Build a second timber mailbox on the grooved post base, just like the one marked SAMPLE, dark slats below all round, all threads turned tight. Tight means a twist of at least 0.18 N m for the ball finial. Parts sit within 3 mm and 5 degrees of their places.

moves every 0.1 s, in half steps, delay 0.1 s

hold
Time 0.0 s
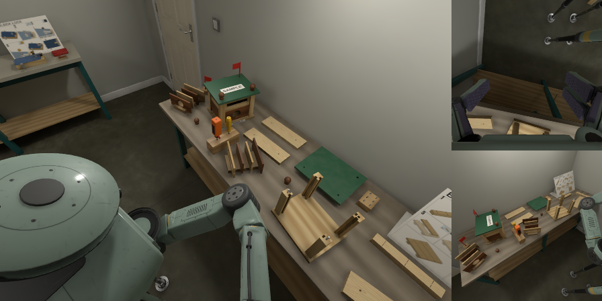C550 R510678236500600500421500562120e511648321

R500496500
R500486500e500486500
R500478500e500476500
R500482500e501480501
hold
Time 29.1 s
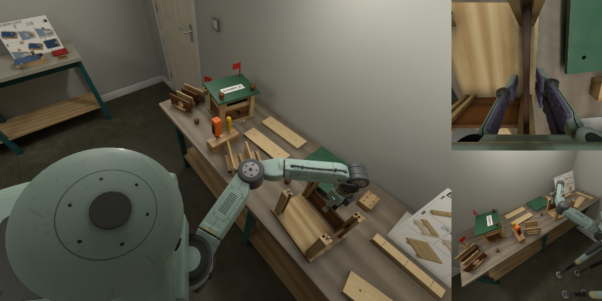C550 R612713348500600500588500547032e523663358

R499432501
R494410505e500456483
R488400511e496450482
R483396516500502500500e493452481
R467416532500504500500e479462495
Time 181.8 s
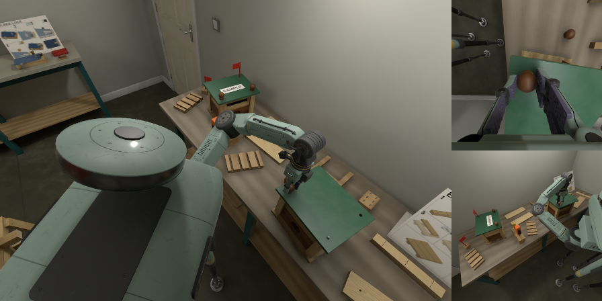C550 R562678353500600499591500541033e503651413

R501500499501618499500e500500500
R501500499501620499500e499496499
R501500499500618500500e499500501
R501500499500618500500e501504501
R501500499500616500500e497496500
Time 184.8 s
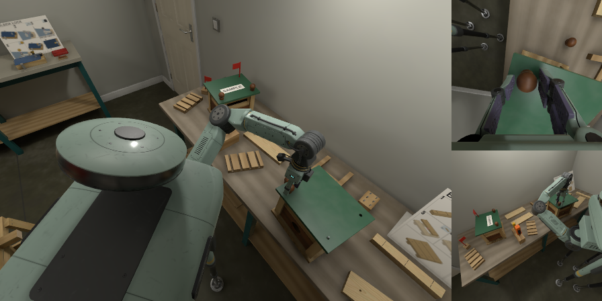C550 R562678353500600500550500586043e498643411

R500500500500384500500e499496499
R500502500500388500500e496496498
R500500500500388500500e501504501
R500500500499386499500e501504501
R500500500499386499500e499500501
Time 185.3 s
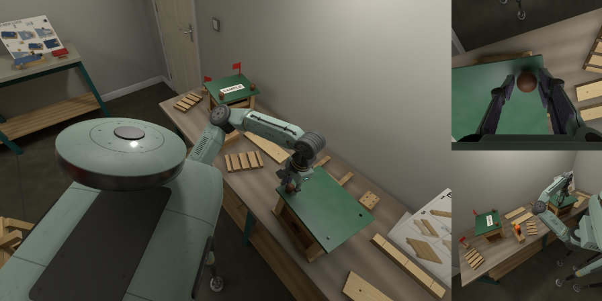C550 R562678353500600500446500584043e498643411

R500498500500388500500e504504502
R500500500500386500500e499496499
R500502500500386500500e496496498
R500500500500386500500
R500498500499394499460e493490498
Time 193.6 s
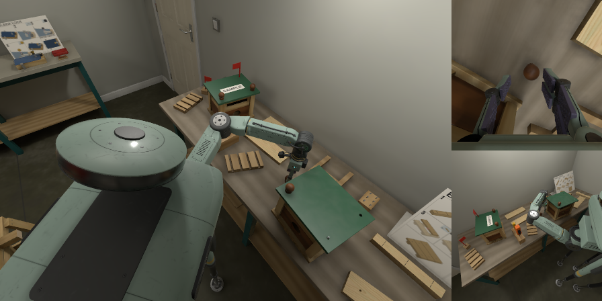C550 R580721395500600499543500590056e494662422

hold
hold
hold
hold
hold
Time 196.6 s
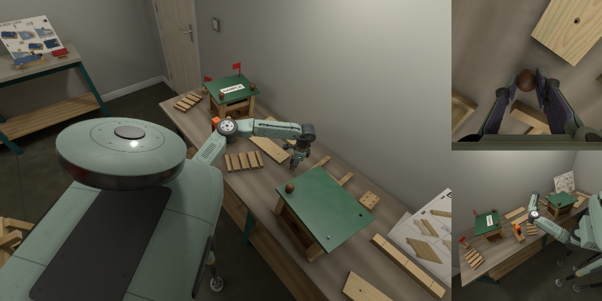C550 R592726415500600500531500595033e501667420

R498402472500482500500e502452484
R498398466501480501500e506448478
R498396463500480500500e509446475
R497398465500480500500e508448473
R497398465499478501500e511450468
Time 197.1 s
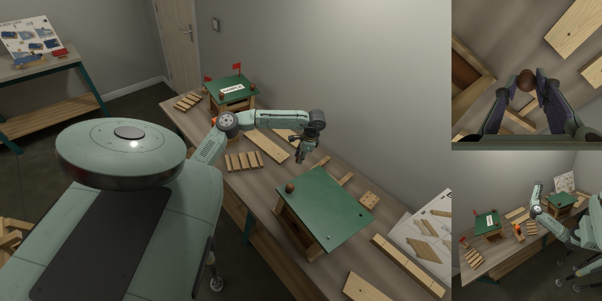C550 R591698406501600501513499599033e502653414

R498400460499476501500e512452464
R498402452500472500500e512452461
R496424432500462500500e509456463
R494450412500448500500e512474472
R494472398500440500500e516488479
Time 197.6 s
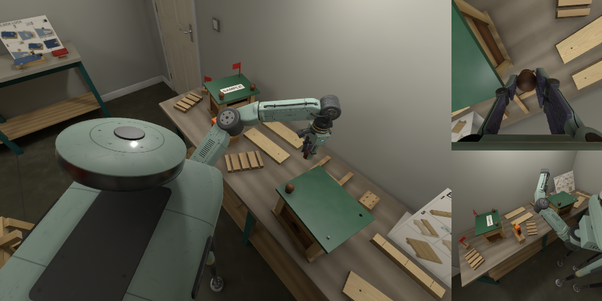C550 R590675389501600501479500598033e505641405

R494488395500438500500e520498481
R493494391499434501500e525500477
R493496388497432500500e525494471
R494494392499434499500e529498470
R495494390500434500500e532500464
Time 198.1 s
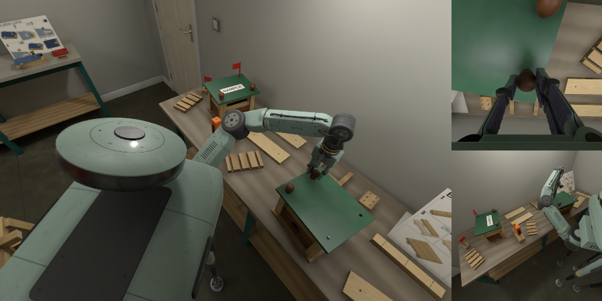C550 R588672360500600501426500567033e511640398

R495496390500436500500e536504460
R493496391499436499500e534498454
R493494394499434499500e532498450
R493494394499434499500e535498444
R493496388499434499500
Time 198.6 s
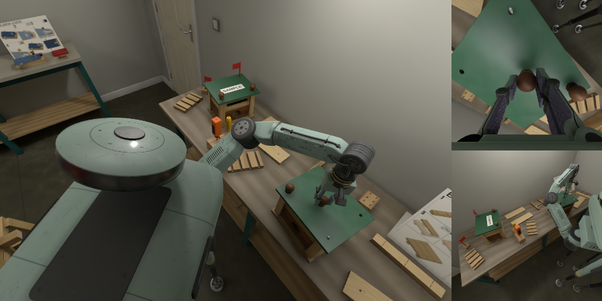C550 R586671329500600501401500512033e521640384

R494496395499436499500
R495500416499450499500
R497506445499466499500
R499504473499482501500
hold
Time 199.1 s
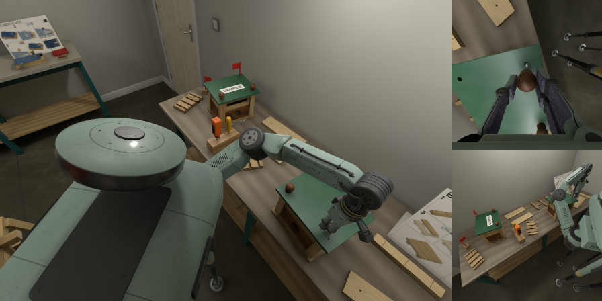C550 R585671310500600501404500472033e526638372

hold
hold
hold
R505510490499500499500
R508518482
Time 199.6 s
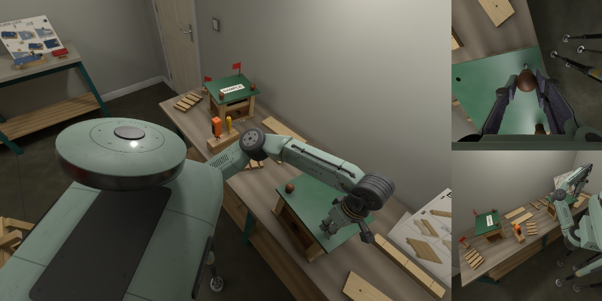C550 R586672309500600500404500472033e526638372

R505518485
R502514493
R500514497
R500514500
R500512500e498498504
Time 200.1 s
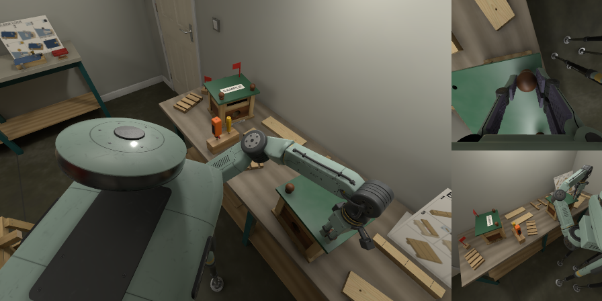C550 R586676307500600500404500472033e527640371

R500510500500508500500
R500506500500548500500
R500504500500592500500e511522503
R500504500500614500500
R500504500501616499500e513524502
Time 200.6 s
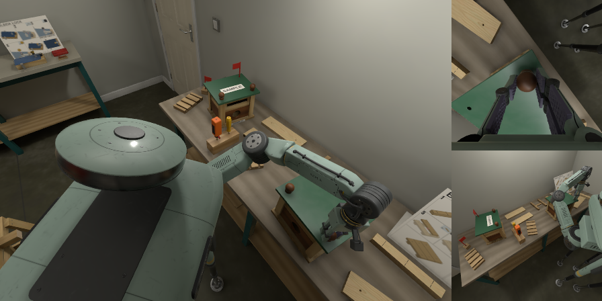C550 R586677307500600500404500529033e529644372

R500504500501616499500
R499504499500616500500e513522502
R499504499500616500500
R497504500500618500500e511522500
R499504501501618501500
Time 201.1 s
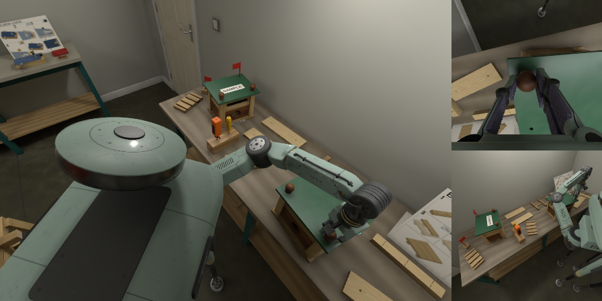C550 R587677307501600500481501598033e532649372

R499504501501618501500e510520499
R499504501501618501500
R499504501503618500500e504510499
R499504501503616500500e496494501
R499504501503618500500
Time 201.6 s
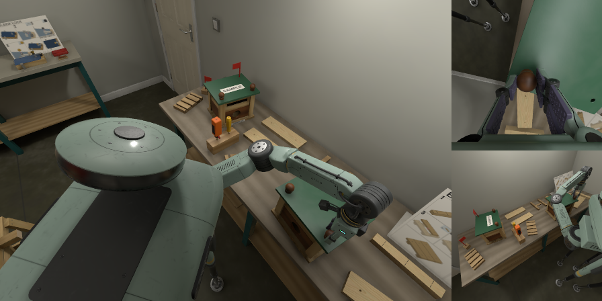C550 R586677307500600499579500561033e534652372

R499504501503614500500e503510500
R500504503501618499500e496494504
R500504503501618499500e496492504
R500504503501616499500
R500504503501618499500e503502500
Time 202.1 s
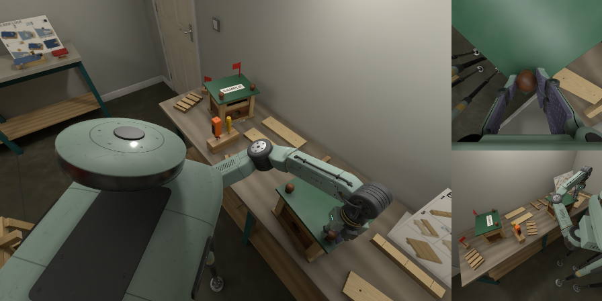C550 R586678307500600500591499458033e534653371

R500504503501616499500e496492504
R500504503501616499500e500500503
R500502503501616501500
R501502501501614501500e497494500
R501502501500618500500
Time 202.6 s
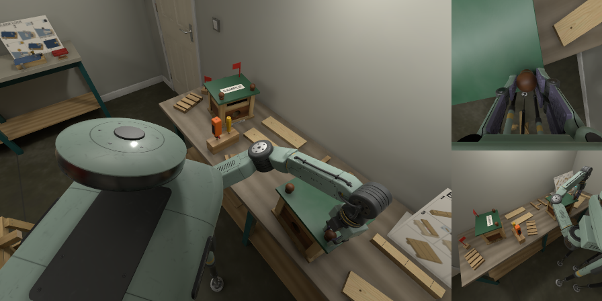C550 R586678307500600499504499400033e534652372

R501502501501616499500e503506500
R501502501503608500500
R501502501501568499500
R501502501501524499500
hold
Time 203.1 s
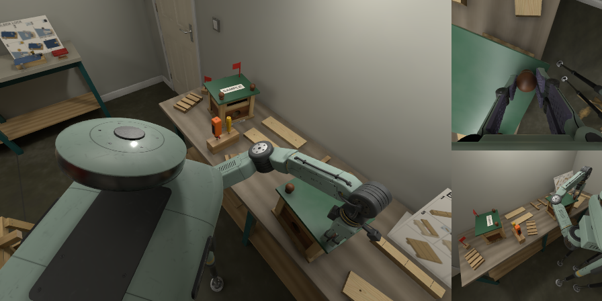C550 R586678307500600499435500424033e535655371

hold
R501502499501450499510e494486500
R501502499500400500500
R501502499500382500500e493480501
R500500500500380500500
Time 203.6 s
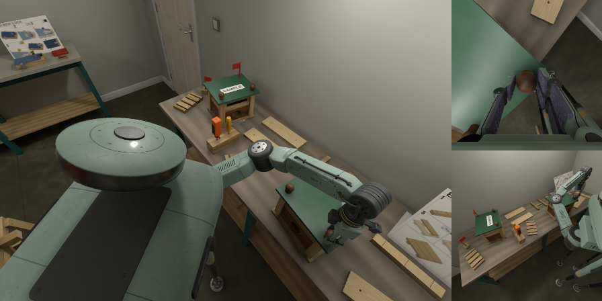C550 R586678307500600500488500401043e534652372

R500498500500382500500e490478501
R500500500500382500500
R500500500500382500500e487478501
R500500500499382499500
R500500500499380499500e487476501
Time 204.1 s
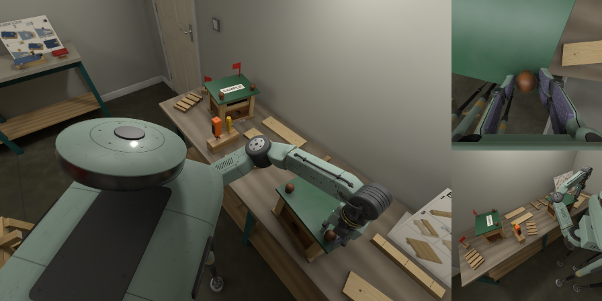C550 R586678307501600500584499446043e531646372

R500500500500382500500
R500498500500382500500e487478498
R500500500497382500500e497494503
R500500500499384499500
R500502500500382500500e503504500
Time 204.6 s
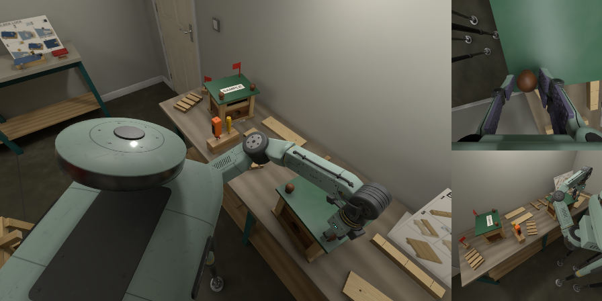C550 R586678307501600500585499553043e529643372

R499500499500384500500
R500500500497380500500e500500500
R500498500499380499500
R500500500500384500500e499498499
R500500500500382500500e503506500
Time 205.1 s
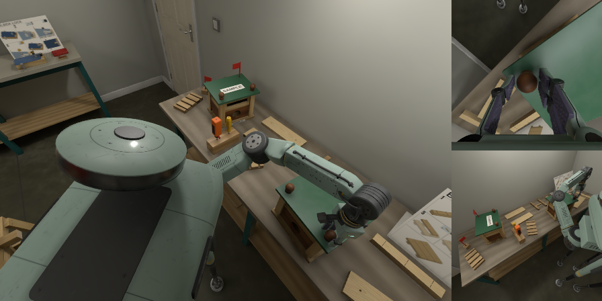C550 R586678307501600500489500599043e529642372

R500500500497382500500
R500500500499382499500e501504501
R500500500500382500500
R500502500500382500500e503502500
R500500500499398499460
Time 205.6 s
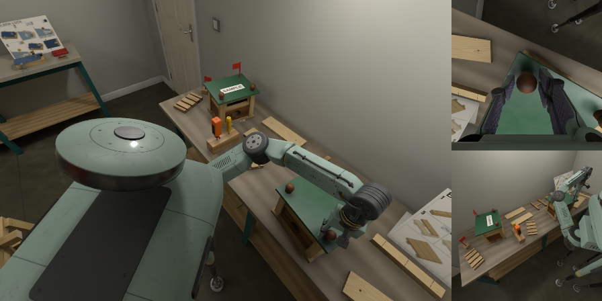C550 R586678307500600500406500534043e529643372

R500500500500482500460
R501500501500570500460
R501502499500610500460
R500502500501618501500e511522497
R500502500501618501500
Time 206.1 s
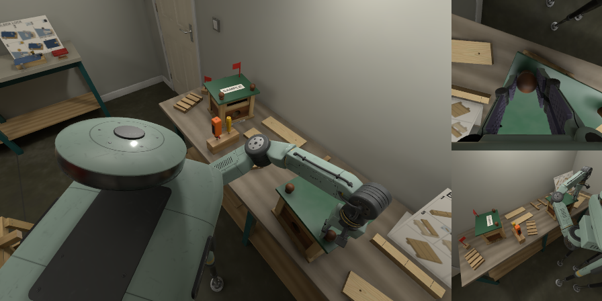C550 R586678307501600500434500576034e531647372

R500502500500618500500
R500502500500618500500e510520499
R500502500501618501500
R500502500501618501500e509516495
R501502499503620500500e500498497
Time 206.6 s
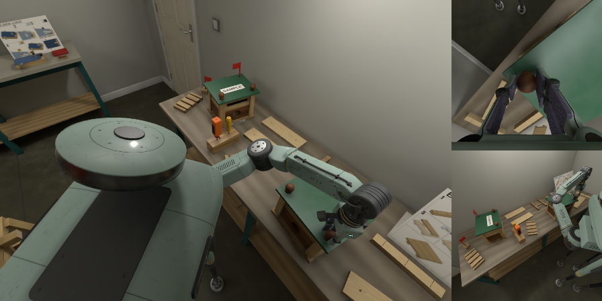C550 R586678307500600500540500592033e534653372

R501502499501616499500e497492500
R501502499501618499500
R501502499501616499500e504508499
R501502499501618499500e496492501
R501502499501620499500e496494501
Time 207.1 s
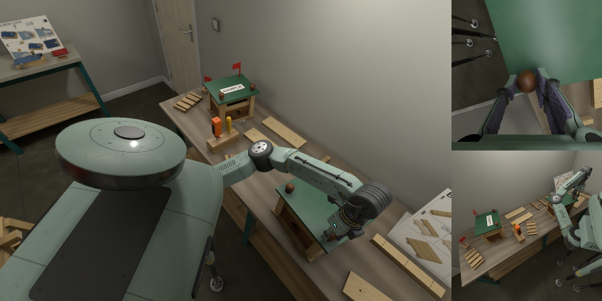C550 R586678307500600500600500505033e534652371

R501502499501618499500
R500500497500620500500e499498501
R500500497500616500500e494492505
R499500499500618500500
R499500499500616500500e500500500
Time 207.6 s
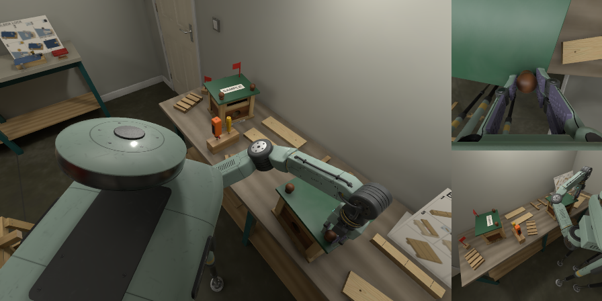C550 R586678307500600500549500413033e534653371

R499500499500620500500e494490503
R499500499500620500500
R499500499500620500500e507514499
R499500499500612500500
R499500499501566501500
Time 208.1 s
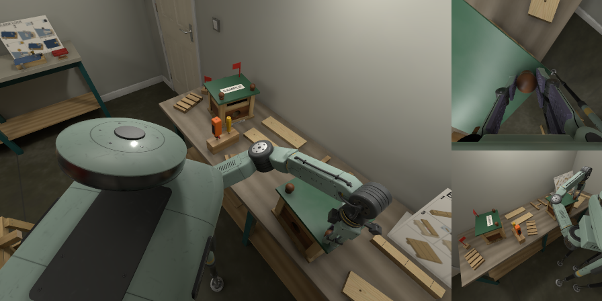C550 R586678307500600499444500417033e535655371

R499500499500524500500
hold
hold
R500500500500450500510e494488503
R500500500500400500500
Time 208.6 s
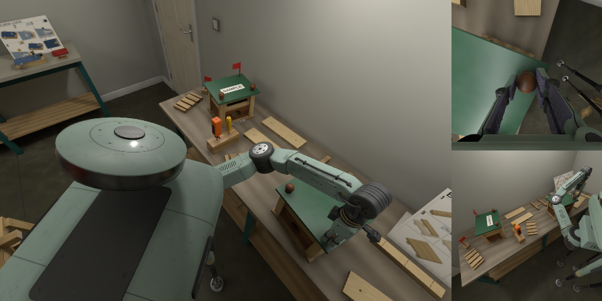C550 R586678307500600500447500415034e535654371

R499500499500382500500e491480503
R500500500500380500500
R500500500500382500500e490480501
R500500500500384500500
R500498500499384499500e489480503
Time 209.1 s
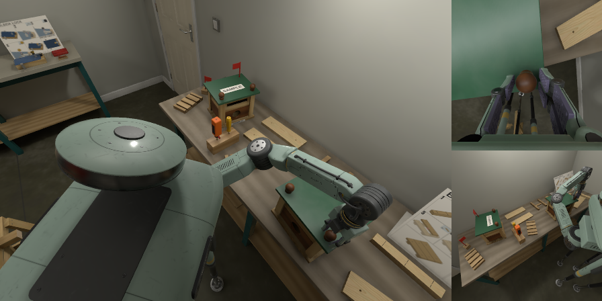C550 R586678307500600500554500416043e533649372

R500500500499384499500
R500500503500380500500e486474502
R500500500499382501500
R500498500499382499500e487476501
R500500500499382499500e496492501
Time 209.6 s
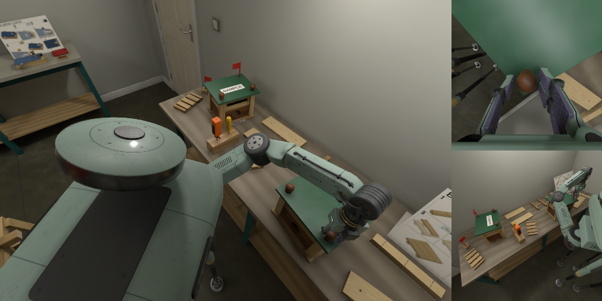C550 R586678307501600500599499510043e529643372

R500500500499380499500
R500502500499384501500
R500500500499382501500e501500499
R500498500500384500500
R500500500500382500500e501504499
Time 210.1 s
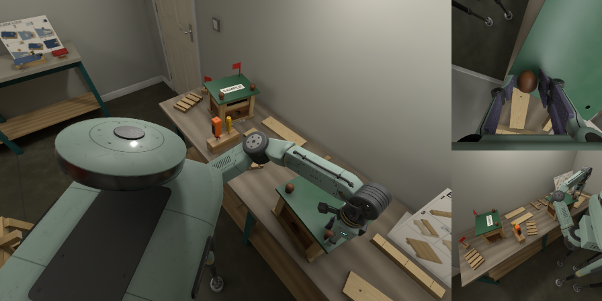C550 R586678307500600500533500594043e529642372

R500500500499382499500
R500500500499384499500e501504501
R500500500500380500500
R500502500499380501500e501500499
R500500500499384499500e501502501
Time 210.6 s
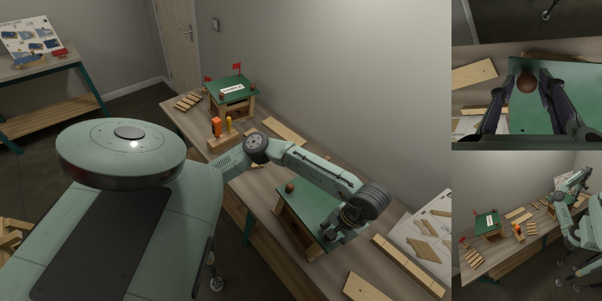C550 R586678307500600500429500571043e529643372

R500500500500384500500
R500500500500400500460e503506500
R500500500500480500460
R500502500500570500460
R500500500500610500463
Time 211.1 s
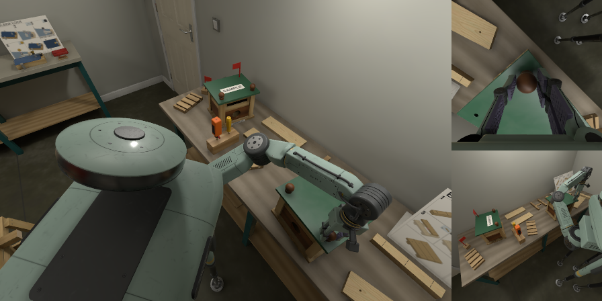C550 R586678307501600500408500540034e531646372

R500500500500618500500e511520500
R500500500501618501500
R500500500500616500500e510520499
R500500500500618500500
R500500500503620500500e507516496
